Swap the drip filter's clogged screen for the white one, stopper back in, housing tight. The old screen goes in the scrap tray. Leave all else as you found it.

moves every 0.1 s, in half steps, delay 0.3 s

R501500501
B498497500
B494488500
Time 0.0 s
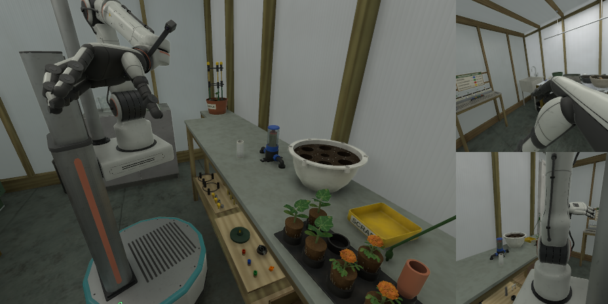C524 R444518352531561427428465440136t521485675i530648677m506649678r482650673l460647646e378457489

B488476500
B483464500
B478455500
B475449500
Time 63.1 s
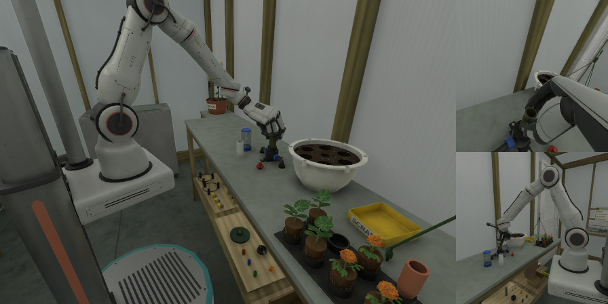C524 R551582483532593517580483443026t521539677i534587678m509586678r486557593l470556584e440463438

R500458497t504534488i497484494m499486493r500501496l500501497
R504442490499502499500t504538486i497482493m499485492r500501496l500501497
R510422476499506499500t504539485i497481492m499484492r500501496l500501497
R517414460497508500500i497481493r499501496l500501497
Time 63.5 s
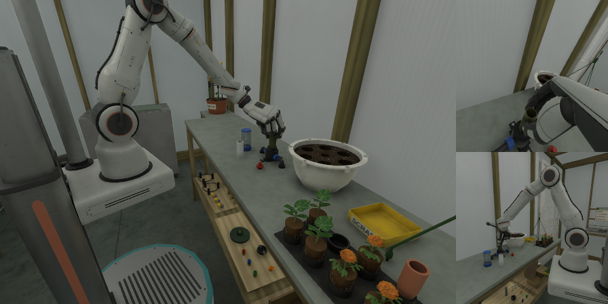C524 R551580483532593517580483443024t521540677i533586678m508585677r486557588l470557578e439462437

R524414448497508500500t503536487i497483494m500486494r499501496l500501497
R531426432499510501500t503536487i497482494m500485494
R537442418499510501500t502530490i497485495m500488495r500502498l500501498
R541462405497510500500t501526492i497487496m500489496
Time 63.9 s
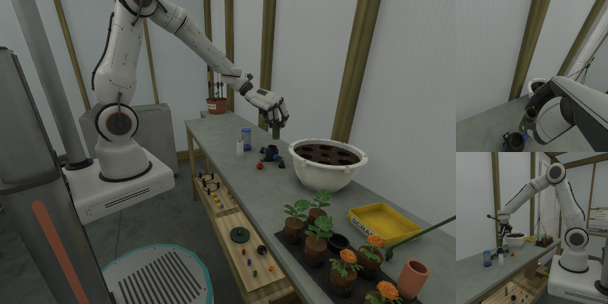C524 R553565478534593515578481440023t522541676i534585677m508584676r486558583l470558575e433459431

R544482402497510497500t501528491i497486495m500488495r500502499
R545494401497508497500t502532489i497483494m500486494
R545500398499508499500t502536487i497481493m500484493
R545500398499510499500t503538486i496480493m500483492
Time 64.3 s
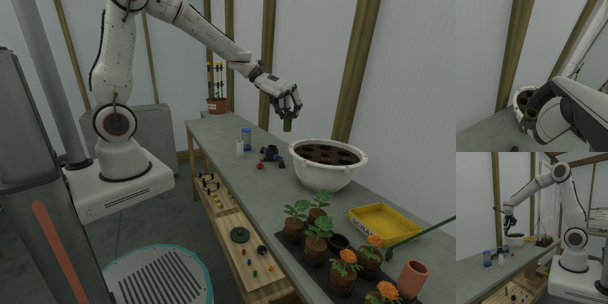C524 R561552461533594511574481435023t522541676i534586678m508585677r486560580l469560572e431457425

R547500400497510497500
R547500400496510499500
R545500398496510499500
R545498398497510497500
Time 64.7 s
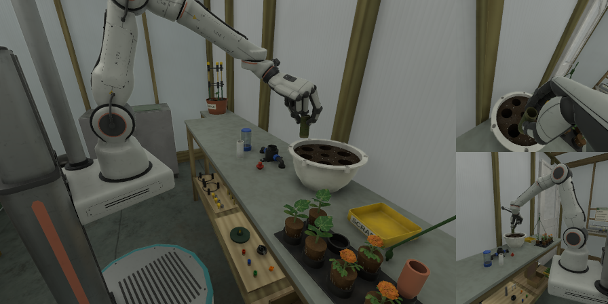C524 R572552439534594508570481431023t522541676i534585678m509585677r486561579l469560572e434458422

R545500398497510497500
R547500400497510497500
R547500402497510497500
R545500401496508499500
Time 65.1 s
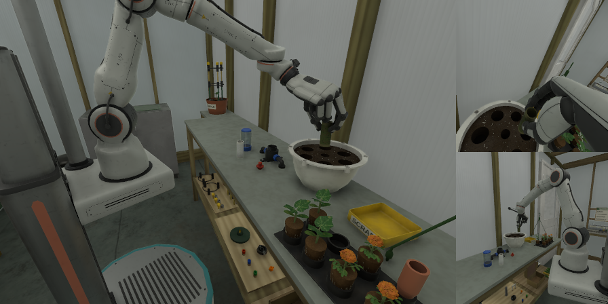C524 R582552417535594504565479427023t522541676i534585678m509585677r486561579l469560572e441460419

R547500400496508499500
R544510402497510497500
R542530407497512497500
R537556421497512497500
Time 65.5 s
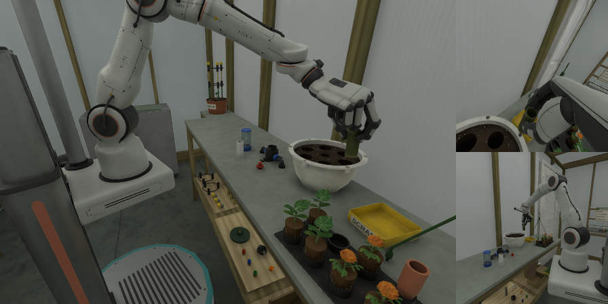C524 R593552395535594501560478423023t522541676i534585678m509585677r486561579l469560572e450464414

R530580439494510497500t502538486m499484493
R520594458494510497500
R516600467497510497500
R511590475497508497500
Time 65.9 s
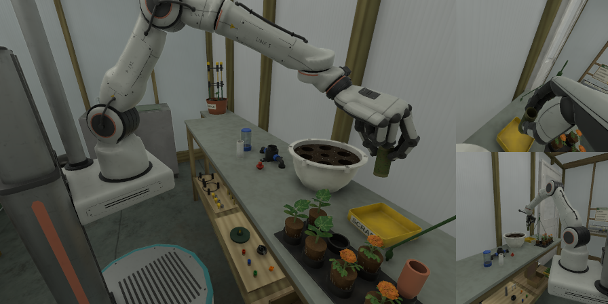C524 R602558375535594497554478419023t522541676i534585678m509585677r486561579l469560572e461471408

R508568483497506497500
R504538493
R499516499
Rt501536487i497482493m499486494r499501499
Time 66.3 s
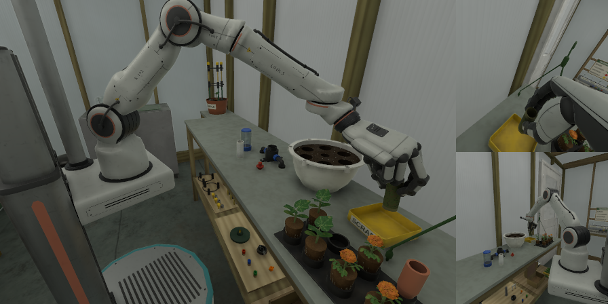C524 R606578366535594493549476416023t522541676i534585678m509585677r486561579l469560572e472480406

Rt500529491i498486495m499489496
Rt500527491i498487495m499490496
hold
R499498501m500489495
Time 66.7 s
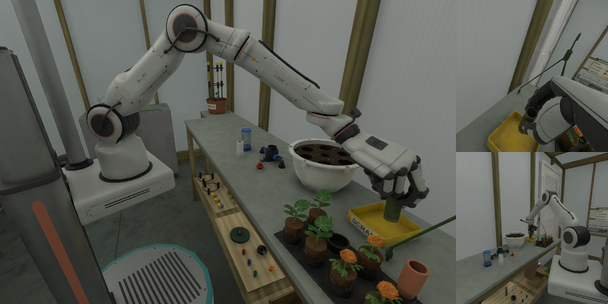C524 R607583364535593492547475416023t521541676i534585678m509585677r486561579l469560572e475483405

R497498503
hold
hold
hold
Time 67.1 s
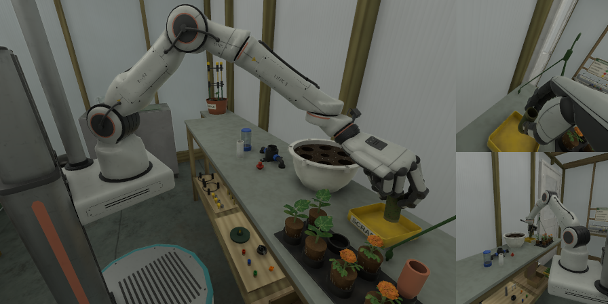C524 R607584365535593492547475416023t520541676i534585678m509586678r485561579l469560572e475483405

R497514500
R497532500t502526492
R497544500t503528491i497485495m499487495
R497540500t503526492i497486496m499488496
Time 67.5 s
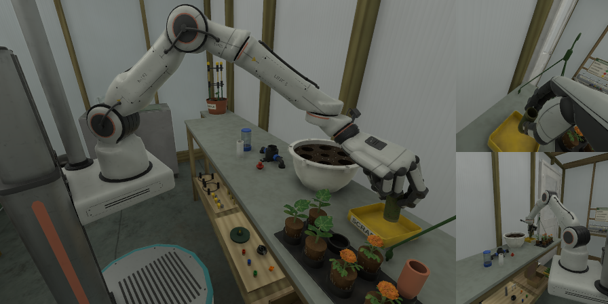C524 R607584365536593492547475416023t520541676i534585678m509586677r485561579l469560572e475483405

R496530501
R496516501i497486495m500488495
R497506500
R497504500t502528491i497485494
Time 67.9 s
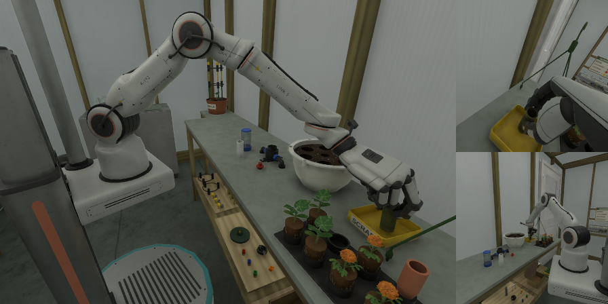C524 R607593365535593492548475416023t521541676i534585678m509586678r485561579l469560572e478487405

Rt502532489i496483494m499486494
Rt503536487i496481493m499484493
Rt502529491i497485495m499487495
R497502500500498500500t501510498i499495499m500496499
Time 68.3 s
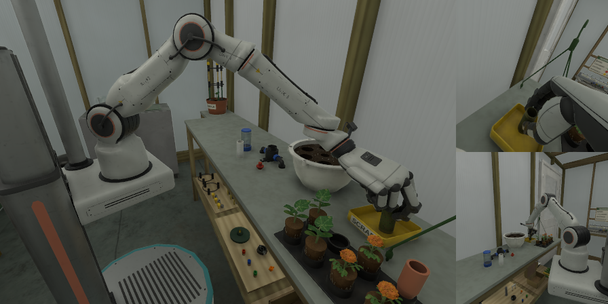C524 R607594365536593492548475416023t521541676i535586678m509586678r485561579l469560572e478488405

R497500500500496500500t500499500i500501500m500501500
R497498500t500499500i500501500m500501500
Rt500498500i500501500m500502500
Rt500498500i500502500m500502500
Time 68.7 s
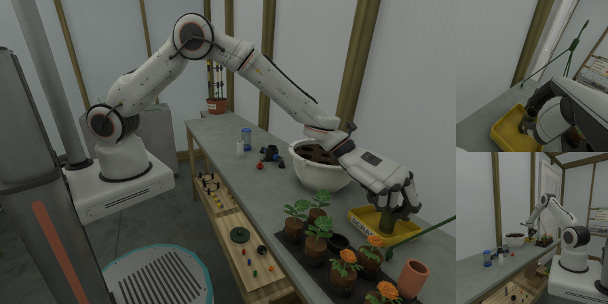C524 R607594365536593492548475416025t522540676i535586678m509586678r485561579l469560572e478488405

R499494501t500495500i500507500m500507500r500499502l500499502
R497472500t500490500i499514499m500513500l501496504
R497444500t500492500m500512500r500497509l500498506
R497414500t500497500i499507500r500498506l501498508
